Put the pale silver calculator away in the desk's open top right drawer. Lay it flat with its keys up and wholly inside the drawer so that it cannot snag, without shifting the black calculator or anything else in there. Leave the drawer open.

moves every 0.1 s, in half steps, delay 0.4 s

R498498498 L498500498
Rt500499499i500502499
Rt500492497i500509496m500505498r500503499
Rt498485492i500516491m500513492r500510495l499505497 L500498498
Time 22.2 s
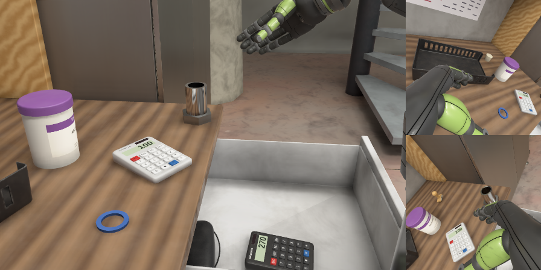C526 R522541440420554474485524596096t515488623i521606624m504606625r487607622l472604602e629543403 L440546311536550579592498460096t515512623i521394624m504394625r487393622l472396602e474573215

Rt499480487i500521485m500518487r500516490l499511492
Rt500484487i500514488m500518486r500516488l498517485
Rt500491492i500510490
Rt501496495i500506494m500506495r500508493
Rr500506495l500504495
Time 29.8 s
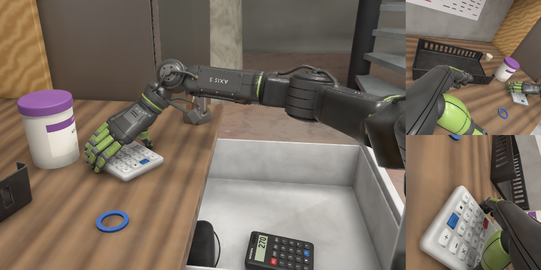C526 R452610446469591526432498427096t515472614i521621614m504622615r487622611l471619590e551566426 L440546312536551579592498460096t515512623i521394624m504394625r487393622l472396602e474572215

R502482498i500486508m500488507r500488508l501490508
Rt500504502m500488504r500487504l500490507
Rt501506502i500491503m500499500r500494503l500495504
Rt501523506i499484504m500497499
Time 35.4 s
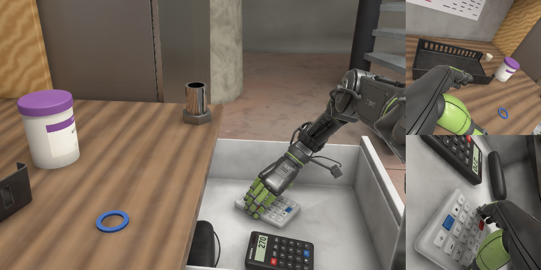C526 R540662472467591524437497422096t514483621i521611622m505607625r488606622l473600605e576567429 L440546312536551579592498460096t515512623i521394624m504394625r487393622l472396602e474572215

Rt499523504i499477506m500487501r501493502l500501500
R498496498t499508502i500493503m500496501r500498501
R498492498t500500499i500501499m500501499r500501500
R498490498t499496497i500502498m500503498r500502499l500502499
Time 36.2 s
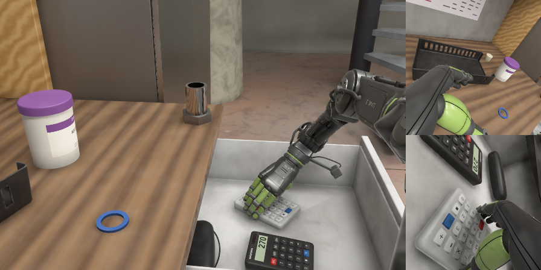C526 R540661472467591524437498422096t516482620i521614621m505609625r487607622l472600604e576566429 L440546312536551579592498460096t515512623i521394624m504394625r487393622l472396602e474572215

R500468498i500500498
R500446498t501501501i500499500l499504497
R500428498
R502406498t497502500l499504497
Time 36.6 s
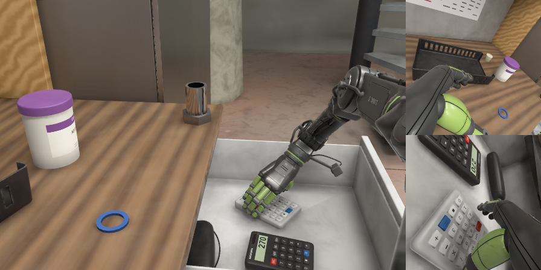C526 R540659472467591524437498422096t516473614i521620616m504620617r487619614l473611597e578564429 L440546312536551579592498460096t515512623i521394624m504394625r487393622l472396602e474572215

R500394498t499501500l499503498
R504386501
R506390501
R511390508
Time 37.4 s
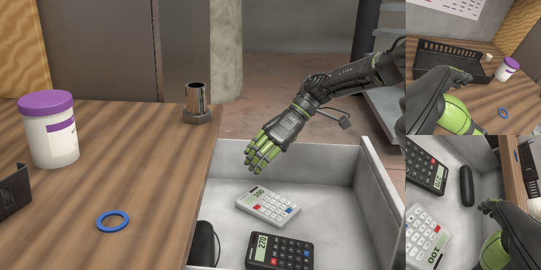C526 R541624473467591524437498422096t515474615i521620616m504620617r487620613l471617593e600548424 L440546311536550579592498460096t515512623i521394624m504394625r487393622l472396602e474572215

R507470507
R503486505
R500494500
hold
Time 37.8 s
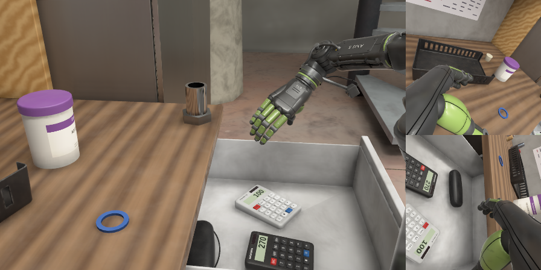C526 R544607477467591524437498423096t515474615i521620616m504619617r487620613l471617593e603543422 L440546312536551579592498460096t515512623i521394624m504394625r487393622l472396602e474572215

hold
hold
hold
hold
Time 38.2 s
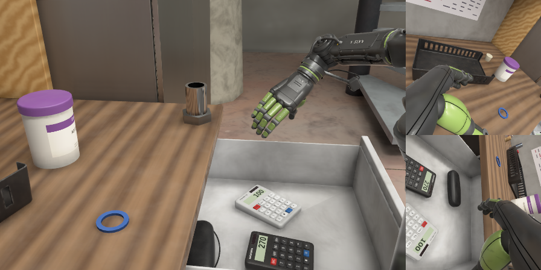C526 R545605478467591524437497423096t515474615i521620616m504619617r487620613l471617593e603543422 L440546312536551579592498460096t515512623i521394624m504394625r487393622l472396602e474572215

R498498498
hold
hold
hold
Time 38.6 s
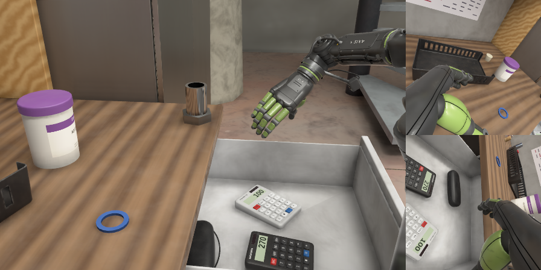C526 R545605478467591524437498423096t515474615i521620616m504619617r487620613l471617593e603543422 L440546312536551579592498460096t515512623i521394624m504394625r487393622l472396602e474572215

hold
hold
hold
hold
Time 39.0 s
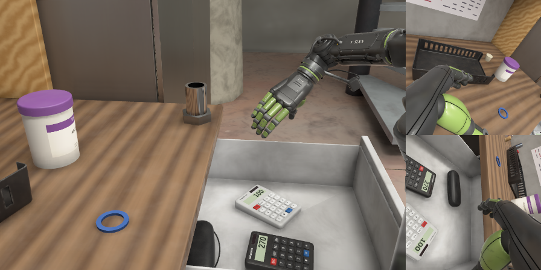C526 R545605478467591524437498423096t515474615i521620616m504619617r487620613l471617593e603543422 L440546312536551579592498460096t515512623i521394624m504394625r487393622l472396602e474572215

done
